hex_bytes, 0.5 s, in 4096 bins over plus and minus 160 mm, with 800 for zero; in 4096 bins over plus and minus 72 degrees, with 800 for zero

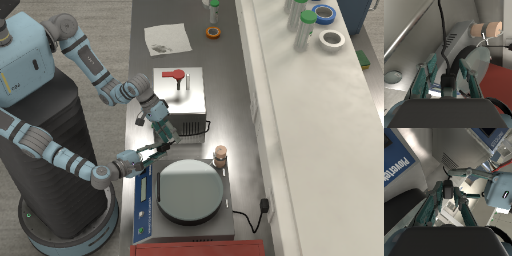R -96 1331 903, 75 23 62, -27 -75 60, 23. L -48 1329 958, 47 81 -35, 60 -59 -54, 51. Camera 1505, 1 80 60, 100 -2 0

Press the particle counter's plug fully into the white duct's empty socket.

8037F87FF8037F7826FEE7DF7FC7EE7FD80B7FD943
